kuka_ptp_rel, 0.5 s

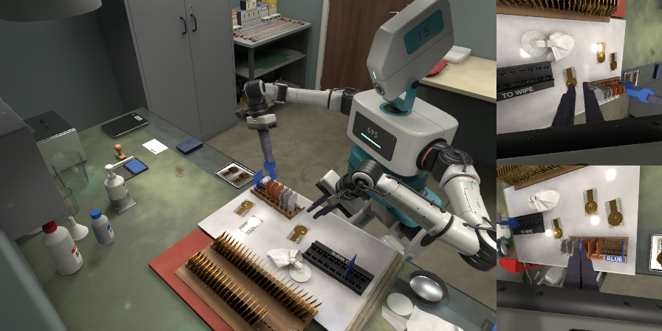R joints 87 46 -61 96 108 -97 45, 464 -153 206, -2 42 -91, 15 -89 -42, 1. L joints 89 57 -68 114 103 -78 87, 449 133 190, 19 -49 -85, 41 -75 52, 16. Torso joints 251. Base. Camera 914 750 942, -30 -74 -60, -92 40 -3

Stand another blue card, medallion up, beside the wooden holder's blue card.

R: PTP_REL {A1 11.50, A2 -1.59, A3 -13.25, A4 4.83, A5 -9.30, A6 -6.17, A7 -6.31}
R: GRIP(0.0)
L: PTP_REL {A1 0.06, A2 -0.02, A3 0.03, A4 -0.05, A5 0.06, A6 -0.06, A7 -0.01}
